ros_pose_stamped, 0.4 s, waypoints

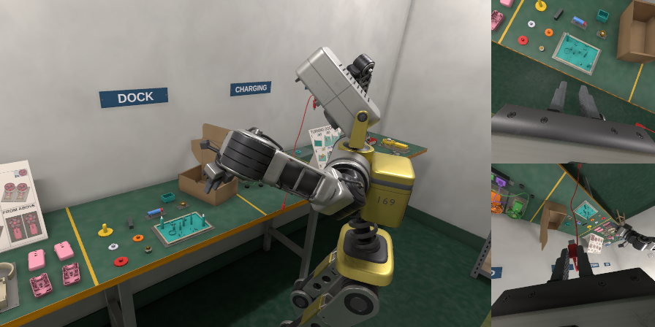R 207 -256 1290, 66 30 -69, -42 91 0, 16. L 453 141 1042, 45 -14 -88, -30 -95 0, 25. Base. Camera 39 898 1507, 33 -85 -40, -92 -38 5
right_pose: {position: {x: 0.2071, y: -0.2564, z: 1.2902}, orientation: {x: -0.198, y: 0.898, z: 0.082, w: 0.383}}
right_gripper: {position: 0.0159}
left_pose: {position: {x: 0.4529, y: 0.1411, z: 1.0422}, orientation: {x: 0.958, y: -0.148, z: 0.242, w: 0.038}}
left_gripper: {position: 0.0249}
base: {forward: 0.0000, left: 0.0000, turn_left: 0.000}

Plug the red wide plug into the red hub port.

right_pose: {position: {x: 0.2102, y: -0.2571, z: 1.2894}, orientation: {x: -0.198, y: 0.899, z: 0.083, w: 0.382}}
right_gripper: {position: 0.0000}
left_pose: {position: {x: 0.4558, y: 0.1400, z: 1.0410}, orientation: {x: 0.958, y: -0.149, z: 0.241, w: 0.038}}
base: {forward: 0.0845, left: -0.0047, turn_left: -0.122}
